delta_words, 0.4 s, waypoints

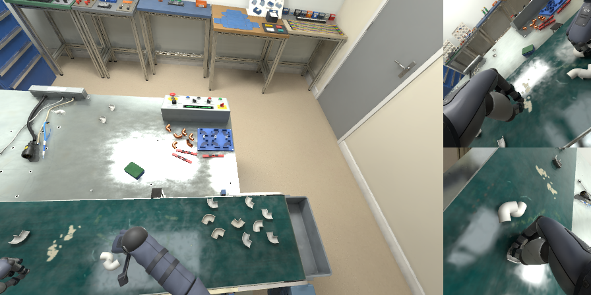R -239 860 69, 22 97 1, -97 22 5, 0, tips 15 42 125, 17 55 126, 7 44 70, -10 40 62, -21 39 56. L -493 720 -7, 2 100 6, -11 6 -99, 0, tips 14 -39 124, 19 -50 125, 6 -44 68, -10 -41 61, -22 -40 55. Base. Camera 1011, 11 83 55, 99 -13 0

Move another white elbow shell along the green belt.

R right 33 up 29 away 8 cw 7t501506498i501495498m500500499r500500500l500500500 L right 0 open 1t500497499i500498500m500500499r500499500l500500500 B500500500
